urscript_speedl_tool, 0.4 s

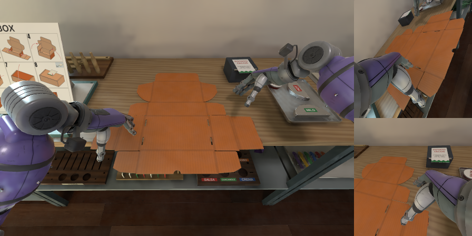R 228 369 437, -58 78 -23, 1 28 96, 96, tips 15 -12 123, 21 104 125, 4 106 125, -13 107 122. L -167 384 253, -5 100 -6, -57 -8 -82, 96, tips 15 12 123, 21 -102 125, 4 -106 125, -13 -107 122. Base. Head 0 48. Camera 1300, 0 74 67, 100 0 0

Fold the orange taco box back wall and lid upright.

speedl(in_tool([0.029, 0.078, -0.022, 0.12, 1.11, 0.31]), a=5) # right
rq_move(0) # right
set_thumb([0.000, 0.000, 0.000]) # right
set_index([0.000, 0.000, 0.000]) # right
set_middle([0.000, 0.000, 0.000]) # right
set_ring([0.000, 0.000, 0.000]) # right
speedl(in_tool([0.216, 0.034, 0.080, 0.00, -0.06, 0.75]), a=5) # left
rq_move(0) # left
set_thumb([0.000, 0.000, 0.000]) # left
set_index([0.000, 0.000, 0.000]) # left
set_middle([0.000, 0.000, 0.000]) # left
set_ring([0.000, 0.000, 0.000]) # left
set_base([0.000, 0.000, 0.000])
set_head([0.00, 0.00])
